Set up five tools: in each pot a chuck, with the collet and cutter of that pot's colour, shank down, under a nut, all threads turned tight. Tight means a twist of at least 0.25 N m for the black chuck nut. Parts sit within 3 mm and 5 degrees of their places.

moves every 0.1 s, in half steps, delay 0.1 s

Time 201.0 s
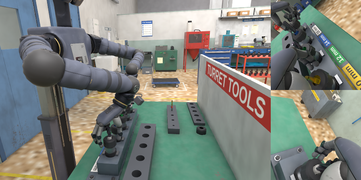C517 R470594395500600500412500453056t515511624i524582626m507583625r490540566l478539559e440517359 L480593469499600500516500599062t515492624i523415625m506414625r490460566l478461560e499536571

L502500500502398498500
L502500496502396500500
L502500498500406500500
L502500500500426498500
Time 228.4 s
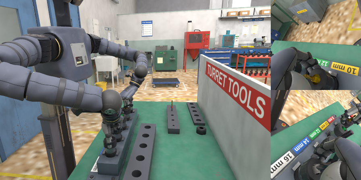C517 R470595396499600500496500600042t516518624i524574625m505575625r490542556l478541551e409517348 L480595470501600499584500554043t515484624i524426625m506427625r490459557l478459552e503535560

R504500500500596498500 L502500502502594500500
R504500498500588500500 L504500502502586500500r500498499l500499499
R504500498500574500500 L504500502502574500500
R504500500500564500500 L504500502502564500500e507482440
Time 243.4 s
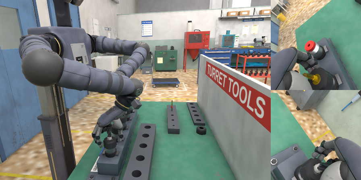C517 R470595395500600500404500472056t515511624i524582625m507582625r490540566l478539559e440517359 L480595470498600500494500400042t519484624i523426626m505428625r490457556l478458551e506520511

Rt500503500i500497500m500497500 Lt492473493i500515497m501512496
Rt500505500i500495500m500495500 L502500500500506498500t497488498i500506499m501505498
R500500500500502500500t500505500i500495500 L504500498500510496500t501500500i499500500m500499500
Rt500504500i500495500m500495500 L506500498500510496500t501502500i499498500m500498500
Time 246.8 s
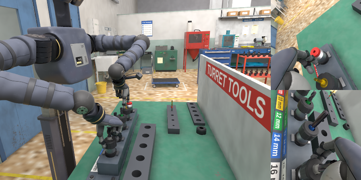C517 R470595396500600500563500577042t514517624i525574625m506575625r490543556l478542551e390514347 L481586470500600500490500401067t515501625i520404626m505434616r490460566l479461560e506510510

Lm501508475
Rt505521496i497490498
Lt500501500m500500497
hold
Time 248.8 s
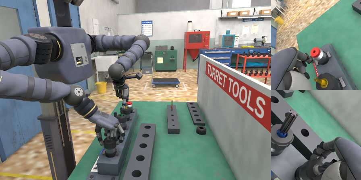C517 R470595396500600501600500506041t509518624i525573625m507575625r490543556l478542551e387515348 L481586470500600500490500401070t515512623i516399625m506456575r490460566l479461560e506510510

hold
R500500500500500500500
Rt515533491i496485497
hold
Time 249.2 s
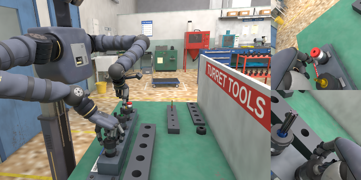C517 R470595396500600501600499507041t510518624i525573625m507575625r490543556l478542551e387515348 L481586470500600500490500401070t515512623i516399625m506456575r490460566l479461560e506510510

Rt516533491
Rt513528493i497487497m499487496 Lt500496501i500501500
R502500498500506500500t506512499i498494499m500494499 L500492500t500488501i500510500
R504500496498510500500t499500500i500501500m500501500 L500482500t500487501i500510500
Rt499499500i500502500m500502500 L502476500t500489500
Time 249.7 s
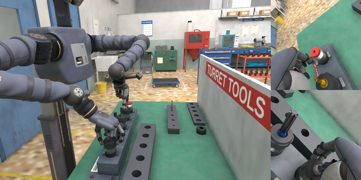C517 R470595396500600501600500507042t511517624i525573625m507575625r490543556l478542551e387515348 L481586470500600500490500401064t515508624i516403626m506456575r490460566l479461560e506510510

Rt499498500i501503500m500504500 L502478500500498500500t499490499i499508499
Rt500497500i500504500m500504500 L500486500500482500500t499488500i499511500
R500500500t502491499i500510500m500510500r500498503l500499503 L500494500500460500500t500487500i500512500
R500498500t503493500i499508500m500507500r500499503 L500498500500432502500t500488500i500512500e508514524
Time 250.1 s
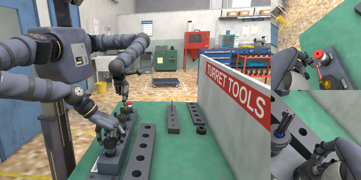C517 R470595395500600500600500503049t510513624i525577625m507578625r490543556l478542551e388515348 L481581470501600500495500400042t515493624i515416625m506456575r490460566l479461560e506508511

R500494500t503496500i499506500r500498506l501498506 L500500500500410502500t500490500i500511500
R500480500t502500500r500500504l500499504 L502500502500398500500t500491500i500505500e514514554
R500462502t502501500m499500500r500499503l500500503 L500502502500396500500t500501500
R500444504500498502500r500500502l500500502 L500500502500396500500t501493499i501512498m500500498r500499499l500500499e513512572
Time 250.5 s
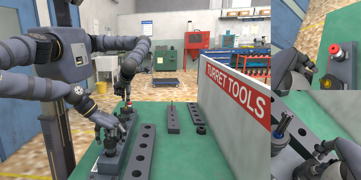C517 R470593395500600500600500503063t514507624i524585625m507585625r490541562l478540556e387515348 L481581470500600500553500416022t515479624i515428626m506456574r490460566l479461560e509511519

R500434504500496502500t501501500r500500502 L500498502500396500500t500497500i500503500m501500500r500499500l501500500
R502448512500490500500r500500502 L500498502498394500500t501489498i501510498m500500499r500500499l500500499e507502592
R502468522500482500500r500500502l501500501 L500500502498394500500t500500501i499496500m500500501r500500501l500500501
R504478532500474500500 L502500500500396500500e497494596
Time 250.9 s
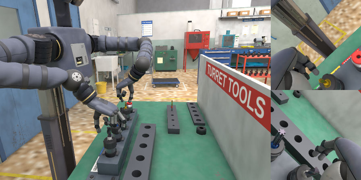C517 R470581397500600500600500507062t515508624i524585625m506585625r490541564l478540558e383512348 L481581470500600500598500478014t515474624i516434625m506456574r490459566l479461559e511513536

R506478540502468500500r500499501e520496498 L500500500500398502500i499495501
R506478544502464500500r500499501l500499501 L500500500498414502500
R506478544500464500500 L500498502498434500500
R504482544500464500500 L498492502500462500500
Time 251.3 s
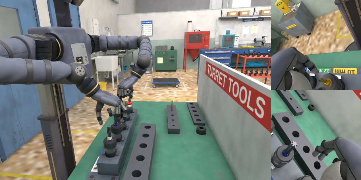C517 R472576405500600500596500529062t515508624i524585625m506585625r490540566l479540559e387512348 L481581470500600500587500549017t515476625i515431625m506456574r490460566l479461560e509510554

R506480542500464500500 L502480502500484500500t500500499
R506486542500464500500 L516476508500492500500
R506490542500462500500 L532478518500488500500
R506492544502462500500 L556490532500480500500
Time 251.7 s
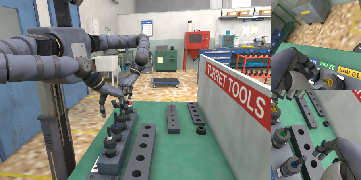C517 R473573414500600500584500554062t515508624i524585625m506585625r490540566l478539559e394513347 L482578471500600500576500565017t515475624i515431625m506456574r490460567l479461560e508508560

R506494546502464500500 L574504543500472500500
R506494546500464500500 L584514551500468500500
R506494544500464500500e554498504 L586520551500466500500e478504554
R506496542500464500500 L588524549500466498500
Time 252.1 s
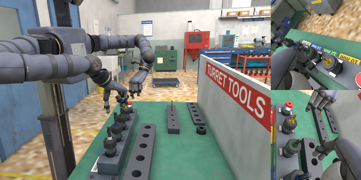C517 R474571423500600500566500575062t515508624i524585625m506585625r490540566l478539559e404515347 L497578479500600500563500578017t515476624i515431625m506456574r490460567l479461560e504509571

R506498542500464500500 L588524549500466498500
R504508544500464500500 L586524549500466500500
R506518544500464500500 L586522549500464500500
R506530544500464500500 L586524551500464500500e486506522
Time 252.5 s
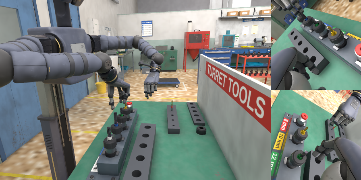C517 R475571433500600500544500590062t515508624i524585625m506585625r490540566l478539559e417515349 L516583490500600500541501591017t515476624i515431625m506456574r490460567l479461560e499511580

R506536544500464500500 L588524549500466498500e492504512
R504542540500466500500 L588522549502466498500
R504548534502472500500 L586522549502466500500
R502558522502482500500 L578520545500468500500
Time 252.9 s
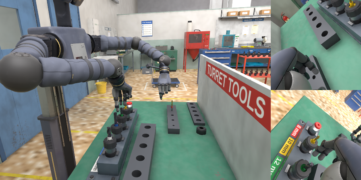C517 R477579442500600500518500598062t515508624i524585625m506585625r490540566l478539559e430520354 L535588501500600500515500599017t515476624i515431625m506456574r490460567l479461560e497513583

R500566510500490500500 L568518539500472498500
R498556502 L550512528500480498500
R498538500500498500500 L530508516500488500500
R500518500500484498500 L514504508
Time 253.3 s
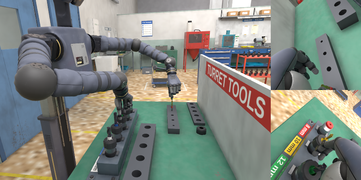C517 R477591445499600500509500600062t515508624i524585625m506585625r490540566l478539559e434527357 L550592509500600500495500600017t515476624i515431625m506456574r490460567l479461560e497516583

R500506500500462498500 L504500504500498498500
R500500500500436500500e542500524
R500500500500414500500
R500498500500402500500
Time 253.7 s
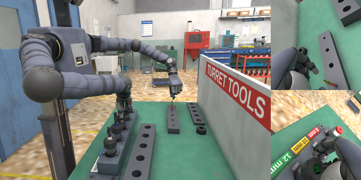C517 R477594445500600500482500598062t515508624i524585625m506585625r490540566l478539559e439528360 L551592510500600500492500600017t515476624i515431625m506456574r490460567l479461560e497516583

R500498500500398500500e574500557
R500498500500400500500
R500500500500400500500
R498500500498400500500e563494567
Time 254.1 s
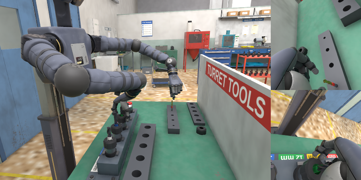C517 R477594445500600501421500561062t515508624i524585625m506585625r490540566l478539559e454529371 L552592510500600500492500600017t515476624i515431625m506456574r490460567l479461560e497516583

R500500498498400500500
R500500498498400500500e549482560
R500500500500400500500
R500500500500400498500e540460554
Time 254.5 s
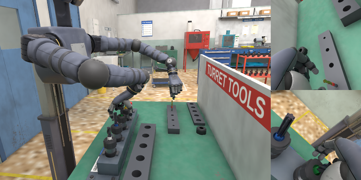C517 R477594445500600500400500491062t515508624i524585625m506585625r490540566l478539559e465527385 L551592510500600500492500600017t515476624i515431625m506456574r490460567l479461560e497516583

R500500500500402498500e543434560
R500498500500416500500e532440550
R500500500500436502500 L500500500
R500500498500464500500
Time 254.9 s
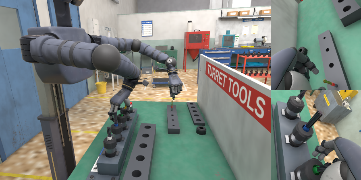C517 R477594445500600500430500429062t515508624i524585625m506585625r490540566l478539559e473516396 L551592510500600500492500600017t515476624i515431625m506456574r490460567l479461560e497516583

hold
hold
hold
hold
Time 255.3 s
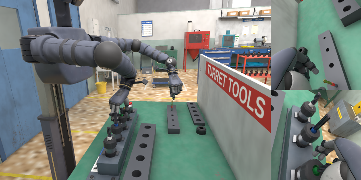C517 R477594444500600500442500418062t515508624i524585625m506585625r490540566l478539559e474515398 L552592510500600500492500600017t515476624i515431625m506456574r490460567l479461560e497516583

hold
hold
hold
hold
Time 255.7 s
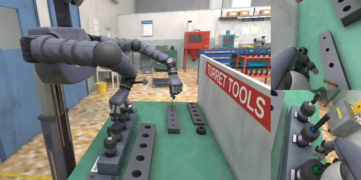C517 R477594445500600500442500418062t515508624i524585625m506585625r490540566l478539559e474515398 L552592510500600500492500600017t515476624i515431625m506456574r490460567l479461560e497516583

hold
hold
Rt500506500i500495500m500495500 L498514496t500496500i500505500e506500492
R500500500500502500500 L496530494
Ri500495500m500495500 L498540494i500505500
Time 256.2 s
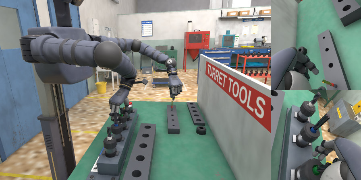C517 R477594445500600500442500419057t515511624i524583625m506583625r490540566l478539559e474515398 L551594510500600500492500600014t515474624i515433625m506456574r490460567l479461560e497516583

Rt500504500i500495500m500495500 L498542496t500497500i500505500
Rt500504500i500495500m500495500 L498534498t500497500i501505500
Rt500499500i500495500m500495500 L498522502t500497500i501505500
Ri500495500m500495500 L500510500t500497500i501505500
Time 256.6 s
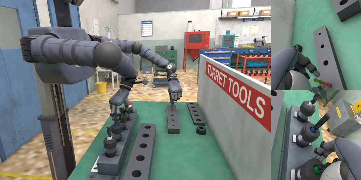C517 R477594445500600500441500419047t515515624i524577625m506577625r490540566l478539559e474515398 L551602509500600500492500600007t515470624i516439626m506456574r490460567l479461560e498521580

R498500500500502500500i500495500m501500500 Lt500497500i500505500
R500500500500506500500t500501500i500499500m500499500 Lt500497500i500505500
R500500500500514500500t501509500i499497500m500496499r500500499l501500499 Lt499496500i500505500
R500500502500534500500t501517498i499493499m500492498r500500497l501500497 Li501505499
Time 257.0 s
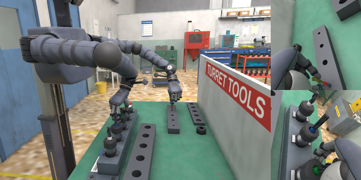C517 R477594444500600500439500421046t515513624i524574626m506575626r490540566l478539559e474515398 L551603509500600500492500600001t515467624i516445626m506456574r490460567l479461560e498521580

R500500502500556500500t502521497i499490498m500490497 Lt499500500i501503499
R498500500500580500500r500500497e484512468 Lt501495498i501507497m500500499r500500499l500500499
R498500500500596500500t502521496i498487497m500488497r500500497l501501497 Lt502489496i502511496m500500497r500500497l501500497
R500500500500602500500 Lt502485495i502513495
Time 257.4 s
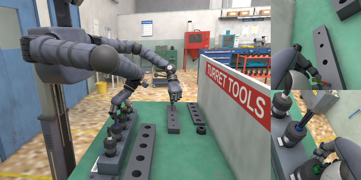C517 R477594445500600500409500458043t515516624i525573626m506574625r490540563l479539557e472518393 L551603509500600500492500600000t515466624i517447625m506456574r490460566l478461560e498521580

R500500500502604500500r500500497e457512434 Lm500500497r500500497l501499497
R500500500500606500500r500501497l500500498 Li502513495m500500497r500500497l501500497
R500500500500606500500e445504430 Lm500500497r500500497
R502500500500604500500 Lm500500497r500500497l500500498
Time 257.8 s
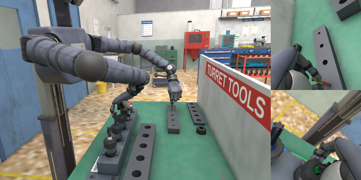C517 R477594445500600499406500534042t514516624i524573625m507574625r490540559l479540553e463521380 L551603509500600500492500600000t515465624i517448625m506456570r490460562l479461556e498521580

R502500498500604498500r500501498l500501498
R502500498500606498500e427492433 Lt503486496m500500497r500500497l500500498
R502500498500604498500
R502500498502596498500r499501499l500501499 Lm500500497r500499497l500499498
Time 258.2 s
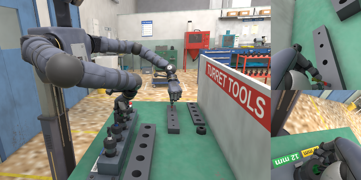C517 R477594445500600499457500590042t514516624i524573625m507574626r490541557l478541551e450521366 L551603509500600499492501600000t515465624i518448625m506456566r490460559l479461553e498522580

R502502496500588498500e450478464
R502502496500582498500
R502500498500574498500e464498480 Lm500499498r499499499l500499499
R500500498500570500500e454540482
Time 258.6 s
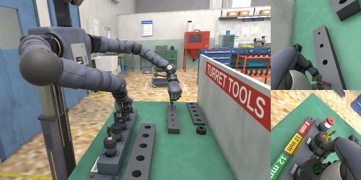C517 R477594445500600500520500598042t515516624i524573625m507574626r490542556l478542551e439517358 L551603509500600499492501600000t515465624i518448626m506456564r491459557l479459552e498521580

R500502498500572500500e444576486 Lt503491497i500509496r499499499l500499499
R500502498500580500500e442598498 Lt503495498i500505498r500498500
R500500498498586498500 Lm500500501r500499501l500500501
R500500498498580498500 Lm500500502
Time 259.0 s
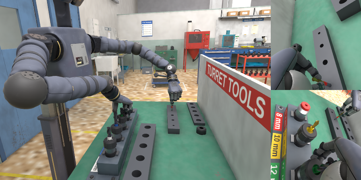C517 R477594445499600501569500572042t515516624i524573625m507574626r490542556l478542551e428531355 L551603509500600500492500600000t517466624i516447625m506455562r490457556l478458551e498521580

R502500498500564498500 Lt501493498
R500500498500536500500
R500500498 Lt500493498
Li501506498
